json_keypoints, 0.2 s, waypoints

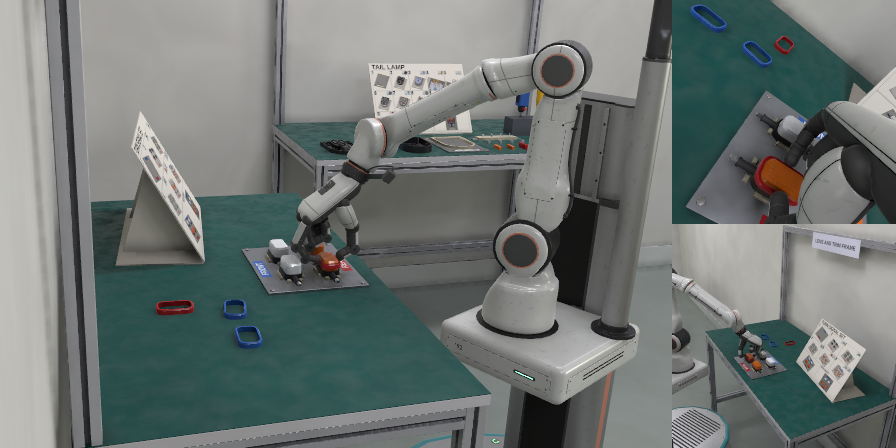R 286 -348 829, -9 6 -99, 88 -46 -11, 21, tips 24 37 155, 24 96 156, 9 64 89, -15 60 80, -31 60 73. Base. Camera 1451 838 1459, -67 -67 -31, -72 70 4
{"arm": {"points": [297.4, -355.5, 948.0, 268.3, -338.7, 831.0, 304.6, -357.7, 826.5], "thumb": [23.9, 37.5, 154.8], "index": [24.2, 96.3, 156.0], "middle": [9.2, 63.6, 89.3], "ring": [-14.5, 60.1, 79.9], "little": [-30.9, 59.5, 72.5]}, "base": [0.0, 0.0, 0.000]}

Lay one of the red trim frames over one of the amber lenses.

{"arm": {"points": [297.2, -355.2, 944.8, 274.8, -342.4, 826.9, 297.9, -354.5, 824.1], "thumb": [24.8, 43.1, 153.1], "index": [24.1, 92.2, 154.6], "middle": [9.3, 63.6, 89.2], "ring": [-14.8, 60.5, 79.4], "little": [-30.1, 59.3, 73.0]}, "base": [0.0, -0.2, 0.000]}
